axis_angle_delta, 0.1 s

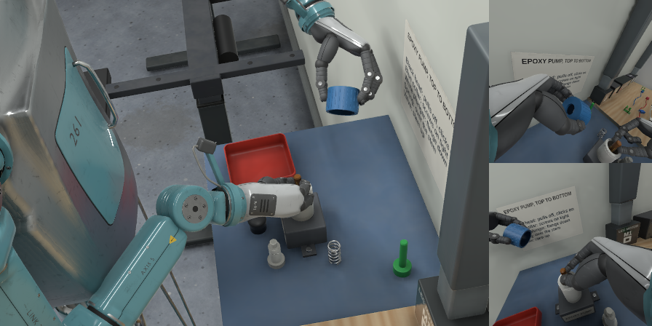R 407 10 129, 41 71 -57, 87 -50 0, 0, tips 15 35 124, 17 55 126, 6 44 71. L 510 116 211, -28 -77 -57, -94 35 0, 45, tips 15 -16 124, 21 -76 125, 4 -76 125. Camera 337 -719 955, -1 70 -72, 98 -12 -13

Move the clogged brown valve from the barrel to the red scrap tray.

right position: 0.1 0.1 0.4; rotation: 0.33 -0.62 0.71 0.1; thumb: 0.1 1.0 -0.3; index: 0.1 -1.2 -0.4; middle: 0.0 0.0 -0.2
left position: 0.0 0.0 0.0; gripper: 3.0; thumb: 0.2 -2.2 -0.4; index: -0.1 1.3 -0.2; middle: 0.1 0.8 -0.2
